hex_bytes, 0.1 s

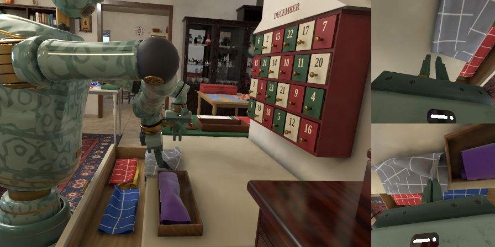R -70 320 857, 18 93 30, 11 29 -95, 2. L -19 315 1126, 0 100 -1, -99 0 -10, 14. Base. Camera 1118, 1 21 98, 100 -6 0

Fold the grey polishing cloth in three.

7DD80E8247D78177C0FFF800800800800800800DF7800800800
